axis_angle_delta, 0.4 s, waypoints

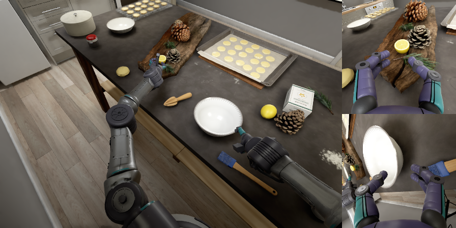R 382 101 116, 49 46 -74, -30 -70 -64, 34, tips 0 -23 96, 8 22 97, -8 22 97. L 474 587 108, 71 65 -26, 60 -76 -25, 26, tips 0 19 96, 8 -18 96, -8 -18 97. Camera 33 54 598, 43 44 -79, 71 -70 0

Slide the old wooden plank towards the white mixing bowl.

right position: 0.0 0.0 0.0; gripper: 3.3; thumb: 0.0 0.0 0.0; index: 0.0 0.0 0.0; middle: 0.0 0.0 0.0
left position: 0.2 0.1 -4.4; rotation: 0.10 0.95 0.29 0.1; thumb: 0.0 0.0 0.0; index: 0.0 0.0 0.0; middle: 0.0 0.1 0.0
